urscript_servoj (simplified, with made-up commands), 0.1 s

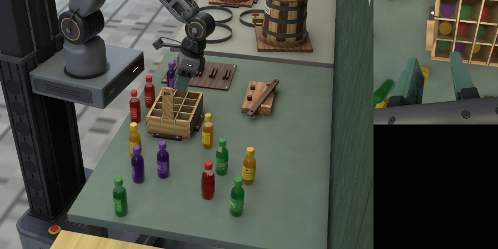R joints 7 24 106 -10 66 -26, 446 -77 197, -28 -13 -95, -42 91 0, 37. Torso joints 529. Base. Camera 1018 -1358 993, -33 76 -56, 92 39 -1
servoj([0.1199, 0.4225, 1.8445, -0.1754, 1.1537, -0.4574])
rq_move(154)
set_torso([0.529])
set_base([0.000, 0.000, 0.0000])

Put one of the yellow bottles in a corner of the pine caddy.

servoj([0.2374, 0.3606, 1.9001, -0.1887, 1.0584, -0.6836])
set_base([0.000, 0.000, -0.0002])
